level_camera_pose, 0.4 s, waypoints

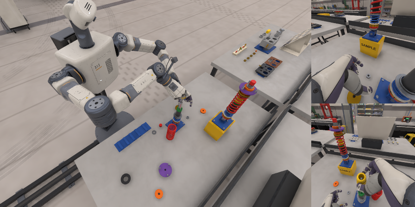R 175 613 536, 47 82 33, 58 0 -81, 16, tips 15 25 124, 16 66 125, 6 45 62, -10 43 56, -22 42 51. L 244 862 641, 1 82 -57, -100 0 -1, 48, tips 15 -4 124, 15 -90 126, 6 -44 74, -10 -40 66, -21 -39 59. Base. Camera 987, 2 80 60, 100 -3 0
R544653384547582533558500419016t500500500i500500500m500500500r500500500l500500500 L561716410501582443400500499048t500500500i500500500m500500500r500500500l500500500 B500500500

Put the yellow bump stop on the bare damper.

R544665384547582533558500419001t501507499i501492498l501499500 L561716410501582443400500499049t500501500i500499500
